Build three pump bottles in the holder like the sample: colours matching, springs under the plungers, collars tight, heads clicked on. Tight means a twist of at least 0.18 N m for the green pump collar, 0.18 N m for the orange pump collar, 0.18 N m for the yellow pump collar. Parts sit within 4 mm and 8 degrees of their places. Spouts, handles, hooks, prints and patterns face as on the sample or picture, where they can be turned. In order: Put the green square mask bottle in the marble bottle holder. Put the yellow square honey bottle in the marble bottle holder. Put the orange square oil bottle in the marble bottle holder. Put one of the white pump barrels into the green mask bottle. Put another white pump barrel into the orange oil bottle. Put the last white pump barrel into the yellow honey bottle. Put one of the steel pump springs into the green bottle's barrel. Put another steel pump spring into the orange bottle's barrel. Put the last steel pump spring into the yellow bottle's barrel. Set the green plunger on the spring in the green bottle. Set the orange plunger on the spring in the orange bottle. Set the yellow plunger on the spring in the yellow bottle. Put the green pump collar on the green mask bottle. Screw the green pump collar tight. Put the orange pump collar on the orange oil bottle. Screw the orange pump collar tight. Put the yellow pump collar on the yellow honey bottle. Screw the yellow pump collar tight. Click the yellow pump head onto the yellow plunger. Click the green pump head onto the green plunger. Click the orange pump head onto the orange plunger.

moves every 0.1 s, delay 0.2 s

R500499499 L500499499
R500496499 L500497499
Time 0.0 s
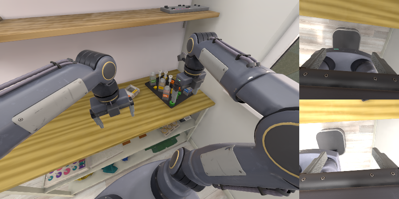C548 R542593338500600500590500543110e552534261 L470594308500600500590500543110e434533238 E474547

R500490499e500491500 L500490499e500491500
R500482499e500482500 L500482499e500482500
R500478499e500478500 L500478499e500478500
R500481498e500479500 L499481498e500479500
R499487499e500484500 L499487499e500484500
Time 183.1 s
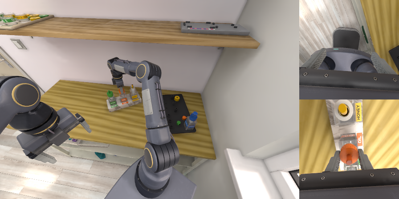C548 R447648407501600499515499401042e499570352 L437594284500600500559500581110e438533206 E446547

R501498498500530500500
hold
R501499498500503500500
hold
R501499498499501500513
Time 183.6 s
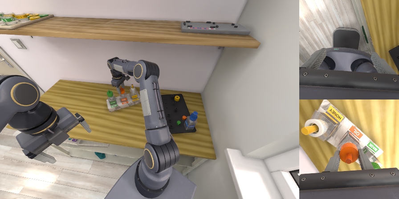C548 R447648407500600500461500408043e498568351 L437594284500600500559500581110e439533205 E446547

hold
hold
hold
hold
hold
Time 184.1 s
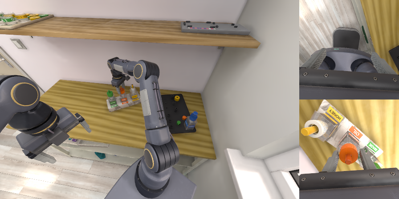C548 R447648407500600499460499408056e498568351 L437594284500600500559500581110e438533206 E446547

hold
R501488499
R503478499
R507472500
R514472502500498500500
R522476505500491500500
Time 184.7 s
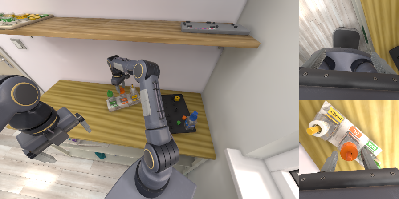C548 R449641407500600499460499408056e499566349 L437594284500600500559500581110e439533206 E446547

R529483508500482500500
R537493510500475500500
R543501512501470500500
R548508512500467500500e529502503
R552512513500464500500
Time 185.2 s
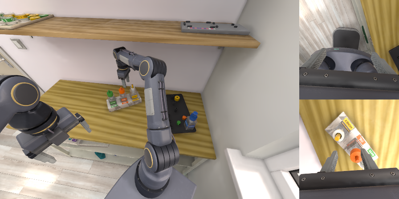C548 R466634412500600500495500400056e509563348 L437594284500600500559500581110e438533206 E446547

R553516513500462500500
R552517511500461500500
R553517509500461500500
R555517507500461500500
R555517504500462500500e530508500
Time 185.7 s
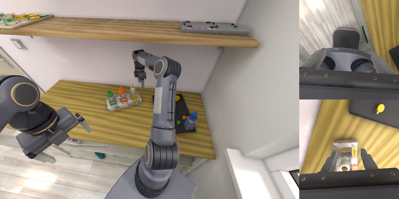C548 R491642419500600500554500416056e524565349 L437594284500600500559500581110e438533206 E446547

R554517502500461500500e531509499
R554517500501461500500
R554518497500462500500
R555518495500461500500
R553517494500462500500
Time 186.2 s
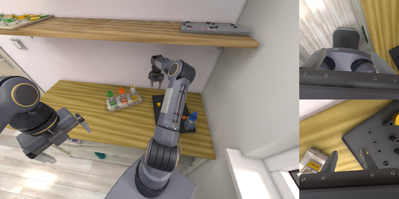C548 R524654421500600500598500480056e540570348 L437594284500600500559500581110e438533206 E446547

R555517492501461500500
R554518492500461500500e529514492
R552519492500463499500e528517493
R547518493500467499500
R534515494500477500500
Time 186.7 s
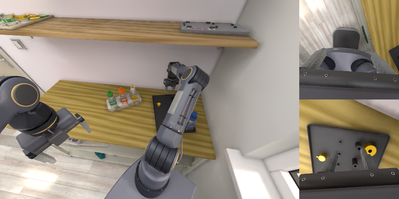C548 R552664417500600500588500548056e555576344 L437594284500600500559500581110e438533206 E446547

R522512495500487500500
R510506497501495500500
hold
hold
hold
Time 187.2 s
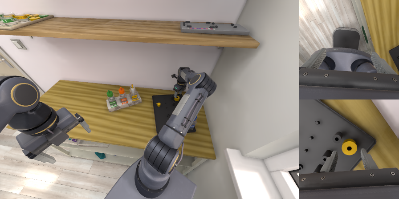C548 R563669415500600500574500567056e560580343 L436594284500600500559500581110e438533206 E446547

hold
hold
hold
R500499500
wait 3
R499510499
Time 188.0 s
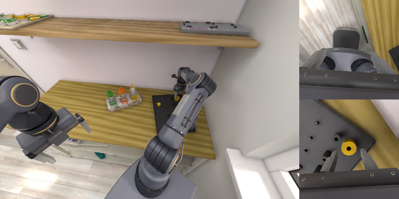C548 R563669416500600500574500567056e560580343 L436594284500600500559500581110e438533206 E446547

R499520499
R500523498
R501518498
R500510499
hold
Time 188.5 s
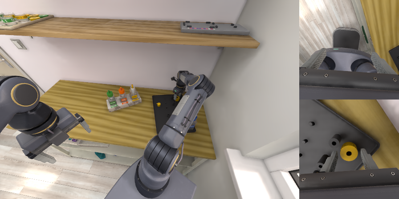C548 R563679416500600500574500567056e560585345 L436594284500600500559500581110e438533206 E446547

hold
R500498498500500500482
hold
hold
hold
hold
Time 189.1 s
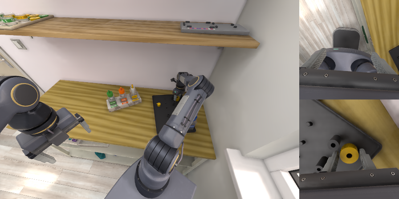C548 R562679416500600500574500567042e560585345 L436594284500600500559500581110e438533206 E446547

hold
R500499499500500500495
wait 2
R500489499
R499478499
R494468498500498500500
R487463498500495500500
R475462499500488500500e492482494
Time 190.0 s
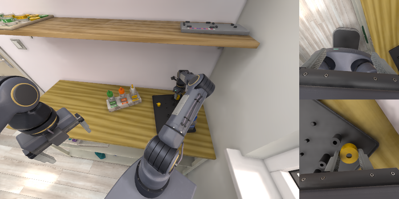C548 R561669416500600500573500568042e559581344 L436594284500600500559500581110e438533206 E446547

R465468498500481500500
R457473498500478500500
R450476499500476500500
R447478499500475500500
R447479498500476500500
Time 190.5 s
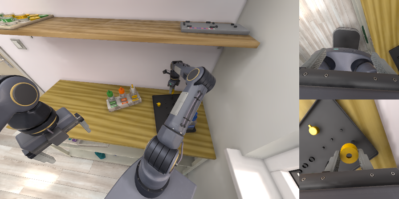C548 R542655416500600500547500588042e553571342 L437594284500600500559500581110e438533206 E446547

R447479498500476500500
R448479498500476500500e486499508
R447479498500476501500
R448480498500476501500
R448480498500476500500
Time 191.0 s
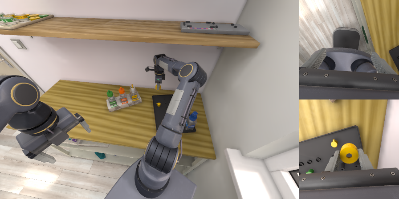C548 R510643415500600500498500600042e544569345 L437594284500600500559500581110e438533206 E446547

R448480498500476500500
R447481498500476500500
R448483498500477500500
R448486498500478500500
R453490498500480500500
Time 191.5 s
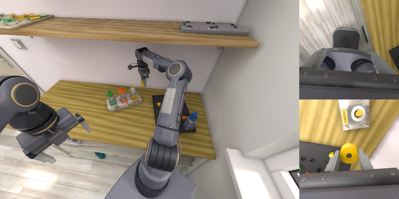C548 R482633415500600500455500589042e530571352 L437594284500600500559500581110e438533206 E446547

R464496499501485500500e478512510
R478502499501493501500
R490503498500497501500
hold
hold
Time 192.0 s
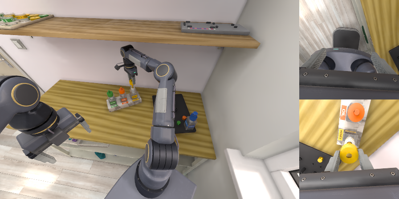C548 R468633415500600500439500579042e520575356 L437594284500600500559500581110e438533206 E446547

hold
R500499499
R500501499
R500505499
R501508498
R501509498
R501509498
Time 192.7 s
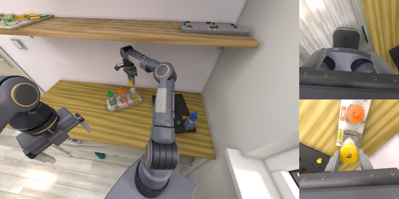C548 R468635415500600500439500579042e520576357 L437594284500600500559500581110e438533206 E446547

R500509499
R500510499
R501512498
R501513498
R500513499
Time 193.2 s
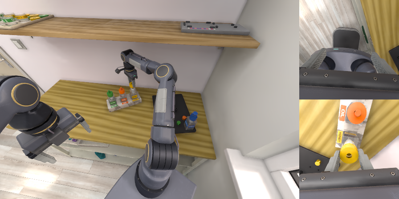C548 R468641415500600500439500579042e521578358 L437594284500600500559500581110e438533206 E446547

R500510499
hold
hold
R500500498
hold
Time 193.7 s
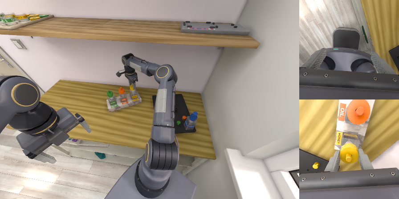C548 R468646415500600500439500579042e522579358 L437594284500600500559500581110e438533206 E446547

R500500498500510500500
R500500498500527500500
R500500498500541500500e497498499
R500500498500551500500
R500500498500555500500
R500500498500556500500
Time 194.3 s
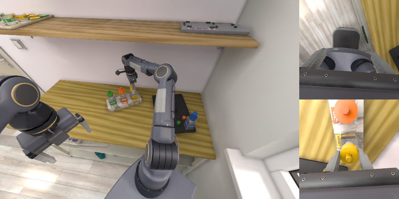C548 R468645415500600500480500598042e520577357 L437594284500600500559500581110e438533206 E446547

R500500498500555500500e495496499
R500500498500556500500
R500500498500555500500
R500500498500556500500
R500500498500556500500e494497499
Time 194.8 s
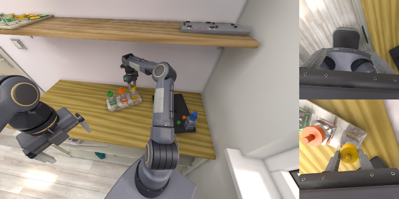C548 R468646415500600500581500559042e518573356 L437594284500600500559500581110e438533206 E446547

R500500498500556500500
R501500498500556500500
R501500498499556500500
R500500498499556500500e494498499
R500500498500555500500
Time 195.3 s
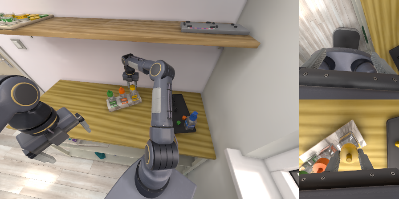C548 R468646415500600500595500469042e514570354 L437594284500600500559500581110e438533206 E446547

R500500498500555500500
R500500498500555500500
R500500498500556500500e494497498
R501500498500556500500
R501500498500552500500
